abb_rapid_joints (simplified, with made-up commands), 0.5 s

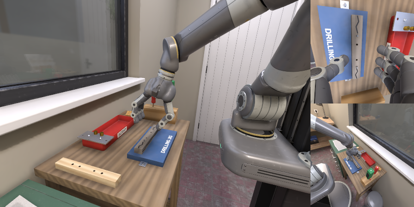R joints -103 40 -110 140 40 62 -59, 434 72 952, 27 5 -96, 96 0 27, 63, tips 0 -44 176, 30 42 178, 0 42 178, -30 42 178. Torso joints 674. Camera 242 616 1200, 29 -91 -29, -95 -32 5
MoveAbsJ [-103.4,40.3,-110.2,139.6,39.6,62.4,-58.5], v10, fine, tool0;
g_MoveTo 63.2;
Set_thumb [0.0,-44.2,175.9];
Set_index [30.3,41.9,178.0];
Set_middle [0.0,42.3,177.8];
Set_ring [-30.3,42.4,177.8];
Set_torso [673.9];

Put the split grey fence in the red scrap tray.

MoveAbsJ [-89.3,39.7,-94.1,133.1,32.3,66.9,-54.2], v150, fine, tool0;
g_MoveTo 48.0;
Set_thumb [0.0,-34.6,175.9];
Set_index [30.3,32.9,178.1];
Set_middle [0.0,33.2,177.9];
Set_ring [-30.3,33.3,177.9];
